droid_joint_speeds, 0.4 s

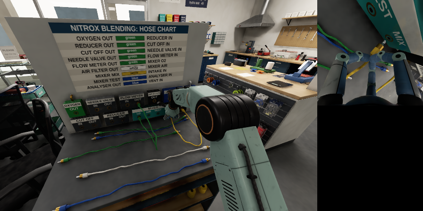R joints 7 28 75 -2 39 65, 666 -88 63, 43 -9 -90, 28 -93 23, 1, tips 0 -8 134, 7 3 128, -4 9 135. Torso joints 149. Base. Head -17 32. Camera 69 183 562, 81 -25 -53, -30 -95 0

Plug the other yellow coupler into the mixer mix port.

[-0.01, 0.08, -0.17, -0.03, 0.12, 0.07, 0.98, 0.000, 0.000, 0.000, 0.000, 0.000, 0.000, 0.000, 0.000, 0.000, 0.000, 0.000, 0.000, 0.000, 0.00, 0.00]
